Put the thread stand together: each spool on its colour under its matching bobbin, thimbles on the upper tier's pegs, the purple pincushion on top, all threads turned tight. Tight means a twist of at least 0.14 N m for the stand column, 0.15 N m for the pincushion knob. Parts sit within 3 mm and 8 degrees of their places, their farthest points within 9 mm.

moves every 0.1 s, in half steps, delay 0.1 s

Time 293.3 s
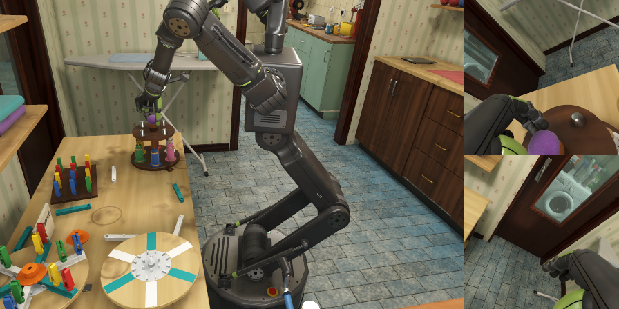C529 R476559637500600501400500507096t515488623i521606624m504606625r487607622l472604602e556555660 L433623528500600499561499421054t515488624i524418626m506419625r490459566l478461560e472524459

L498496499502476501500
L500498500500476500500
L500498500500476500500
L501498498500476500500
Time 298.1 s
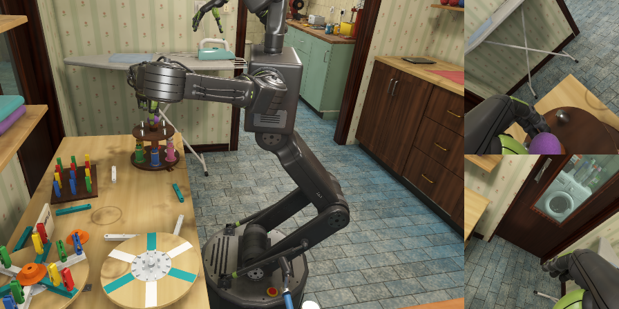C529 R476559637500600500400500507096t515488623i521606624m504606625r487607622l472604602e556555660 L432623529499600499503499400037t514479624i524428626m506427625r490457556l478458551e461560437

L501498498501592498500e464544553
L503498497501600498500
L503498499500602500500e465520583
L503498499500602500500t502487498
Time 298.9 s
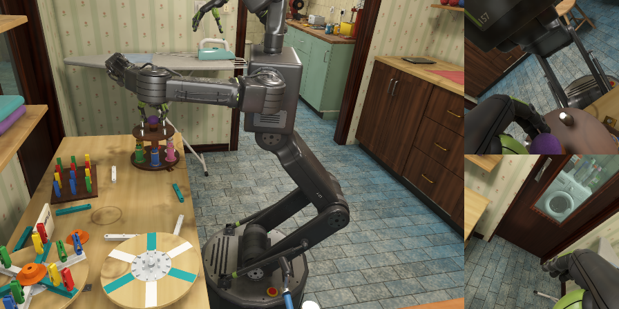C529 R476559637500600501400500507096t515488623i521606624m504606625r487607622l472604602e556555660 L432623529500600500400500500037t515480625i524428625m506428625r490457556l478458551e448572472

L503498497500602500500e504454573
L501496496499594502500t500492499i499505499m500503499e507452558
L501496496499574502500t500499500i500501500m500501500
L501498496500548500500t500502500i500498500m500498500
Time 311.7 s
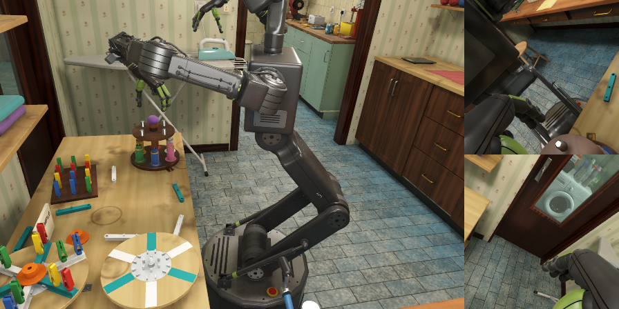C529 R476559637500600500400500507096t515488623i521606624m504606625r487607622l472604602e555555660 L434606519500600500402500522080t515501625i524406625m506406625r491460566l479461560e452555469

L512484434500462500500e523488421
L512484436502462501500e527490423
L512484436500464500500e531496424
L512486434501464498500e534496427
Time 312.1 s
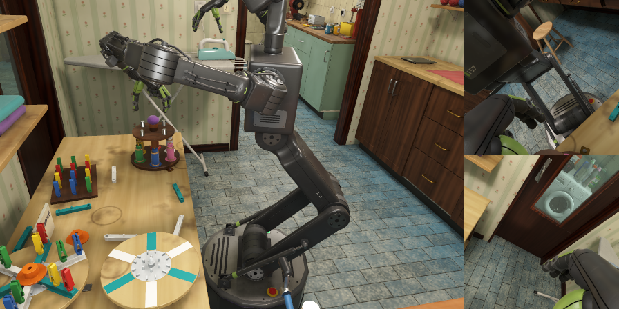C529 R476559637500600500400500507096t515488623i521606624m504606625r487607622l472604602e555555660 L436603505499600500400499493080t515501625i524406625m506406625r491460566l479461560e457553451

L512486434500464500500e540496429
L512484436500464500500e543500432
L511484438500466500500e543502439
L510488446500470500500e537502449
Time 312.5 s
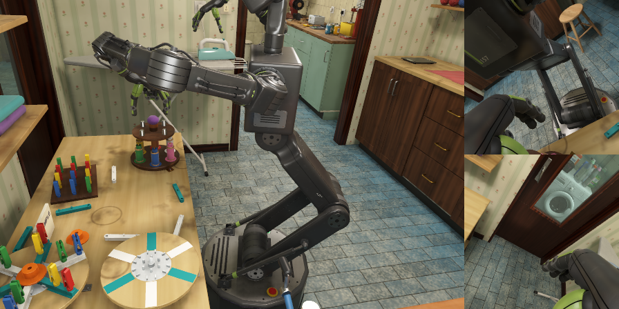C529 R476559637500600500400500507096t515488623i521606624m504606625r487607622l472604602e555556660 L439600490500600500407500463080t515501625i524406625m506406625r491460566l479461560e468553432

L508492460500478500500e527502465
L504494476500488500500
hold
hold
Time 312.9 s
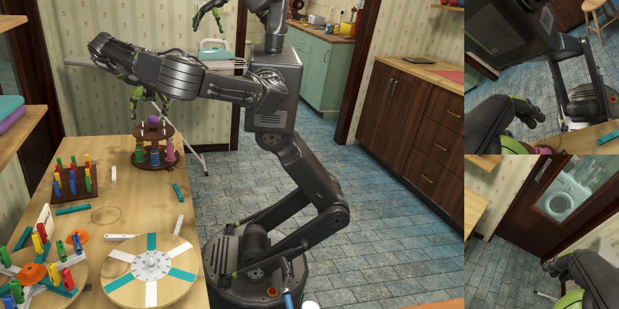C529 R476559637500600501400500507096t515488623i521606624m504606625r487607622l472604602e555556660 L440598483500600500413500450080t515501625i524406625m506406625r491460566l479461560e472553426

hold
hold
hold
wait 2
L499500497
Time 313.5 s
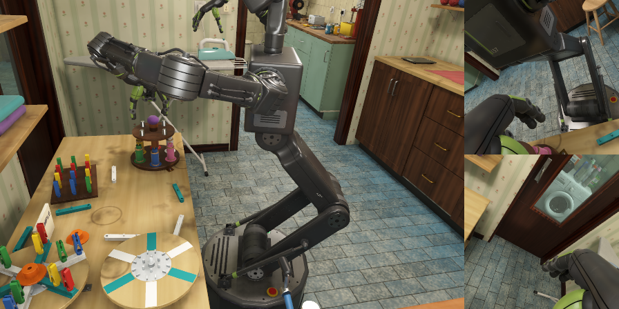C529 R476559637500600501400500507096t515488623i521606624m504606625r487607622l472604602e555556660 L440598483500600500413500450080t515501625i524406625m506406625r491460566l479461560e472553426

hold
L501498498
hold
hold
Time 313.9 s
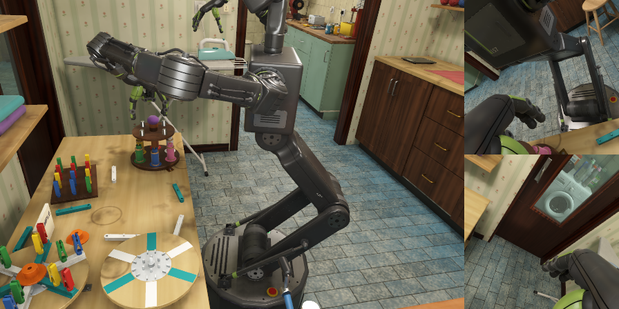C529 R476559637500600501400500507096t515488623i521606624m504606625r487607622l472604602e555556660 L440598483500600500413500450080t515501625i524406625m506406625r491460566l479461560e472553426

hold
hold
hold
hold
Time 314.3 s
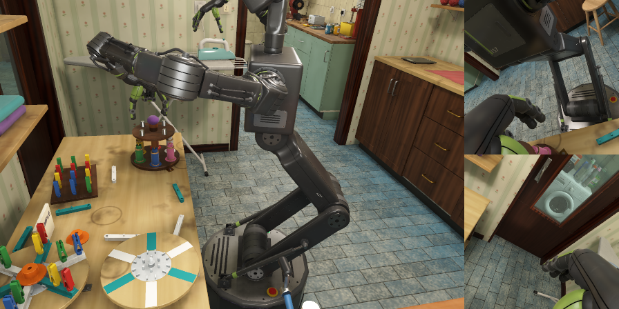C529 R476559637500600501400500507096t515488623i521606624m504606625r487607622l472604602e555556660 L440598483500600500413500450080t515501625i524406625m506406625r491460566l479461560e472553426

hold
hold
hold
hold
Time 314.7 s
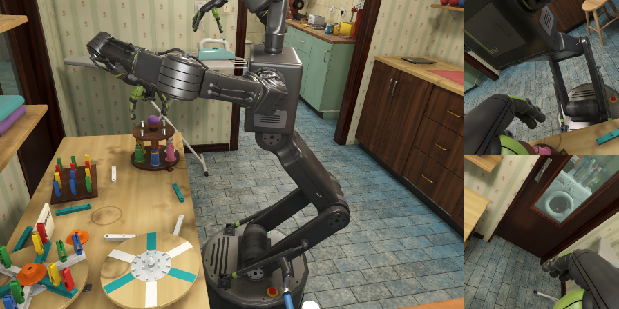C529 R476559637500600501400500507096t515488623i521606624m504606625r487607622l472604602e555556660 L440598483500600500413500450080t515501625i524406625m506406625r491460566l479461560e472553426

done
